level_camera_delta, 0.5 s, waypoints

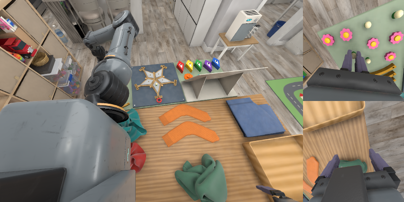R 478 560 -188, 14 99 3, 5 2 -100, 94. L -359 663 609, 0 100 0, 93 0 -38, 15. Base. Head 86 63. Camera 706, 0 89 45, 100 0 0

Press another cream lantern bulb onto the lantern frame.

R500500500 L609471497500500500485 B500500500
